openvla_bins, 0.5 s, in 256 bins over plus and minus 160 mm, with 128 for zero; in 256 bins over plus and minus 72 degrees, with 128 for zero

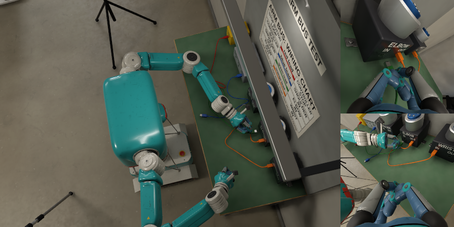R 259 252 1372, 37 -42 83, 23 90 36, 19, tips 0 9 111, -18 0 73, 0 41 123, 13 0 96. L 413 92 1552, 75 66 1, 13 -14 -98, 8, tips 0 -8 112, -17 0 76, 0 -29 123, 12 0 97. Base. Camera 1577, -12 -35 -93

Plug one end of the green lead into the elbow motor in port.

128 128 128 128 128 128 8 128 128 129 128 128 128 128 128 128 128 128 128 137 123 127 125 128 124 0 128 129 130 128 128 128 128 128 128 128 128 128 128 128 128
